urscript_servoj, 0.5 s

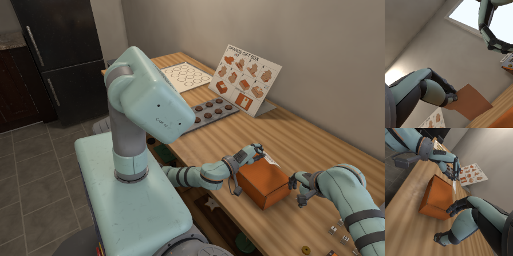R joints 70 68 -55 115 109 -67 16, 462 -129 165, 1 2 -100, 44 90 2, 51, tips 13 8 104, 18 71 105, 3 71 105. L joints 25 13 -46 125 -37 -77 78, 479 41 185, 89 1 -46, -46 0 -89, 0, tips 13 -32 104, 18 -40 105, 3 -42 105. Torso joints 261. Base. Camera -31 -353 757, 41 68 -61, 86 -51 0
servoj([1.2225, 1.1797, -0.9523, 2.0103, 1.9005, -1.1667, 0.2820]) # right
rq_move(95) # right
set_thumb([0.013, 0.008, 0.104]) # right
set_index([0.018, 0.071, 0.105]) # right
set_middle([0.003, 0.071, 0.105]) # right
servoj([0.4286, 0.2224, -0.7965, 2.1759, -0.6415, -1.3472, 1.3639]) # left
rq_move(255) # left
set_thumb([0.013, -0.032, 0.104]) # left
set_index([0.018, -0.040, 0.105]) # left
set_middle([0.003, -0.042, 0.105]) # left
set_torso([0.261])
set_base([0.000, 0.000, 0.0000])

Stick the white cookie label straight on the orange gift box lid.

servoj([1.3055, 0.9914, -1.0068, 1.8095, 1.8557, -1.2019, 0.2988]) # right
rq_move(137) # right
set_thumb([0.013, 0.013, 0.104]) # right
set_index([0.018, 0.063, 0.105]) # right
set_middle([0.003, 0.064, 0.106]) # right
servoj([0.3966, 0.2035, -0.7963, 2.1502, -0.6970, -1.3317, 1.4384]) # left
rq_move(253) # left
set_thumb([0.014, -0.043, 0.101]) # left
set_index([0.017, -0.033, 0.102]) # left
set_middle([0.004, -0.038, 0.103]) # left
set_base([0.000, 0.000, -0.0001])
